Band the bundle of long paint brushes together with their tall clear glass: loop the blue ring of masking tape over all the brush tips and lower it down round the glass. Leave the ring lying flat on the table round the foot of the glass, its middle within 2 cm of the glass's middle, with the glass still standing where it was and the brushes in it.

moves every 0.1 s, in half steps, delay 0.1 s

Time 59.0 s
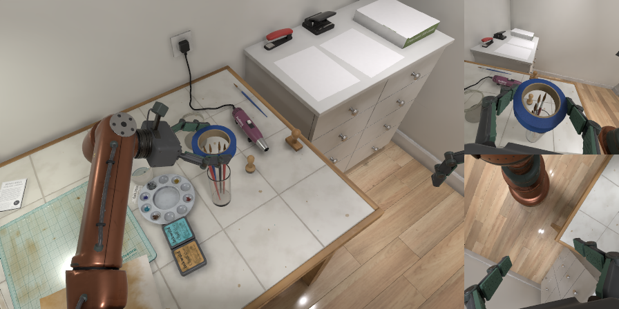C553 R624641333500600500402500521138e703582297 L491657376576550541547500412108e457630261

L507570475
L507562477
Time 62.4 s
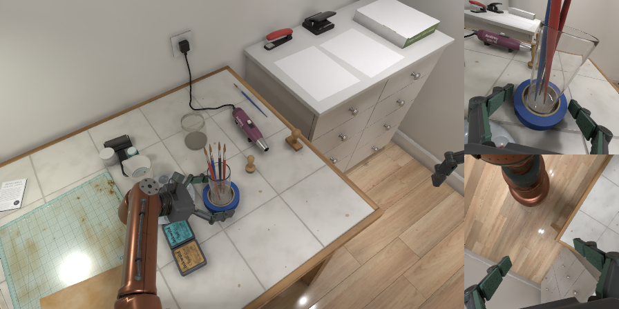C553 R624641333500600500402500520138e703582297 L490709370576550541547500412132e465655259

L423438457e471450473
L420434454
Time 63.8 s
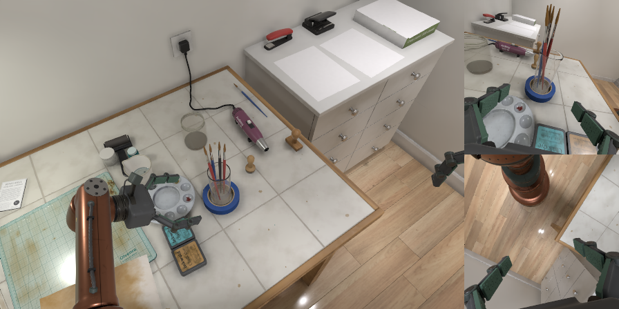C553 R624641333500600500402500520138e703582297 L470693359576550541547500412138e459644253

hold
hold
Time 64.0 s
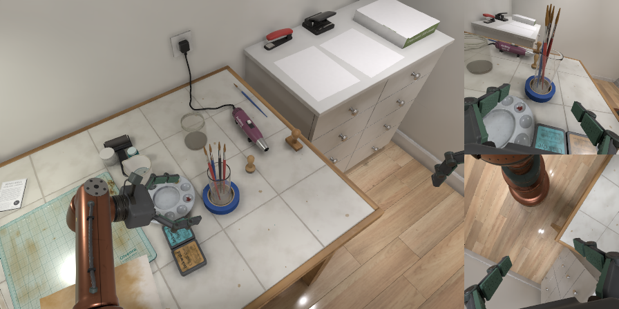C553 R624641333500600500402500520138e703582297 L470693359576550541547500412138e459644253

hold
hold
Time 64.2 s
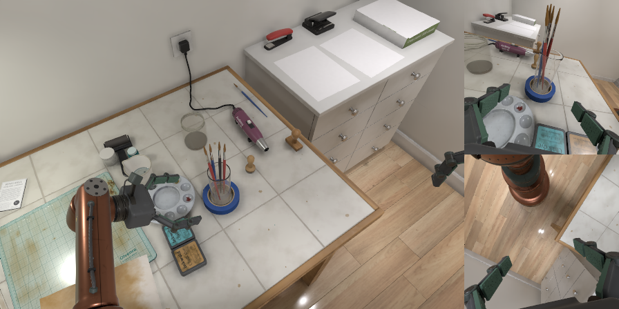C553 R624641333500600500402500520138e703582297 L470693359576550541547500412138e459644253

hold
hold
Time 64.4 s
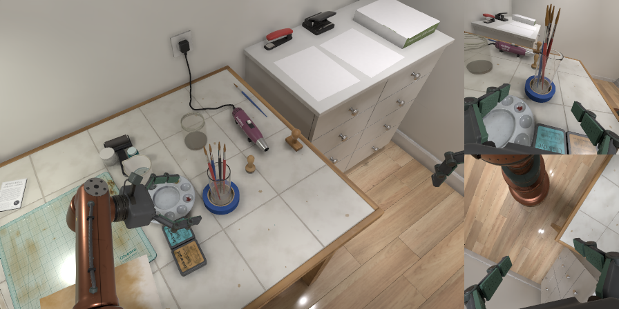C553 R624641333500600500402500520138e703582297 L470693359576550541547500412138e459644253

done
